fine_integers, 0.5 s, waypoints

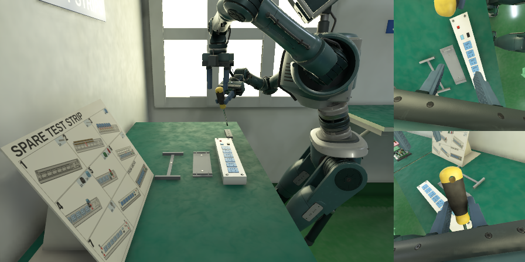R 390 -31 197, 30 83 -47, 94 -34 0, 31. L 386 99 276, -1 -1 -100, -95 31 0, 56. Base. Camera 208 1062 402, 25 -92 -30, -97 -26 0
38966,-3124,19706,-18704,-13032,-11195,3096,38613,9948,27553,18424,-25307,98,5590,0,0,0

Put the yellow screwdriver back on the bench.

38102,-7871,17554,-23721,-17230,-3819,40,36517,23618,25578,18279,-25360,-9,5590,-3,-2,-1
